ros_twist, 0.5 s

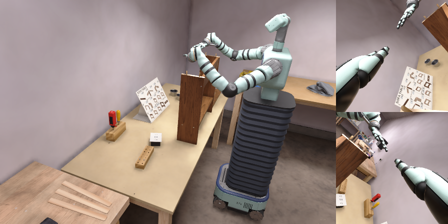R 547 -64 1316, 21 44 -87, 38 79 49, 24, tips 47 87 63, 22 118 84, 4 129 86. L 538 261 1314, 23 -33 -91, -53 74 -41, 25, tips 47 -87 62, 23 -120 81, 3 -129 86. Base. Camera 146 1764 1787, 29 -83 -47, -94 -35 4

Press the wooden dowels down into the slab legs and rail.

right_twist: {linear: {x: 0.002, y: -0.212, z: -0.003}, angular: {x: 0.40, y: -0.18, z: 0.09}}
right_gripper: {position: 0.024}
right_thumb: {thumb_x: 0.000, thumb_y: 0.000, thumb_z: 0.000}
right_index: {index_x: 0.000, index_y: 0.000, index_z: 0.000}
right_middle: {middle_x: 0.000, middle_y: 0.000, middle_z: 0.000}
left_twist: {linear: {x: 0.017, y: -0.054, z: -0.028}, angular: {x: -0.47, y: -0.25, z: -0.29}}
left_gripper: {position: 0.025}
left_thumb: {thumb_x: 0.000, thumb_y: 0.000, thumb_z: 0.000}
left_index: {index_x: 0.000, index_y: 0.000, index_z: 0.000}
left_middle: {middle_x: 0.000, middle_y: 0.000, middle_z: 0.000}
cmd_vel: {linear: {x: 0.000, y: 0.000}, angular: {z: 0.000}}
